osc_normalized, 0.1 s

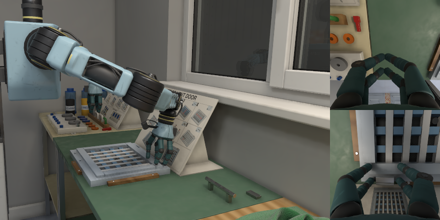R 440 -150 41, -24 0 -97, -1 100 0, 53, tips 18 -35 131, 19 34 131, -19 34 131, -19 -34 131. L 352 376 135, 0 0 -100, 0 -100 0, 0, tips 19 6 130, 19 -7 130, -19 -8 130, -19 5 130. Base. Camera -47 -1134 421, 46 87 -18, 89 -46 3

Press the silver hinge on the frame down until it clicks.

[0.000, 0.000, 0.000, 0.000, 0.000, 0.000, 0.01, 0.000, 0.000, 0.000, 0.000, 0.000, 0.000, 0.000, 0.000, 0.000, 0.000, 0.000, 0.000, 0.000, 0.000, 0.000, 0.000, 0.000, 0.000, 1.00, 0.000, 0.000, 0.000, 0.000, 0.000, 0.000, 0.000, 0.000, 0.000, 0.000, 0.000, 0.000, 0.000, 0.000, 0.000]
